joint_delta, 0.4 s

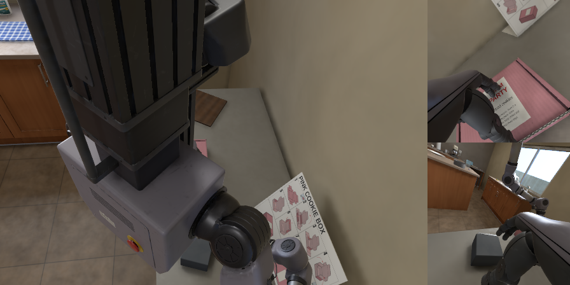R joints -30 38 114 -96 80 100, 171 -191 226, -20 21 -96, 3 98 20, 78, tips 15 0 124, 25 93 125, 5 93 125, -11 40 66, -27 37 59. L joints 4 21 76 -133 65 119, 445 256 98, -8 9 -99, -66 74 12, 93, tips 15 9 124, 26 -103 125, 5 -95 126, -11 -40 66, -27 -38 60. Torso joints 629. Base. Camera -222 -296 1252, 55 34 -76, 61 -79 8

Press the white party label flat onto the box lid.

R499501500501499500499t500500500i500499500m500499500r500500500l500500499 L517480486477505503503t500500500i500500500m500487499r500500500l500500499 B500500500
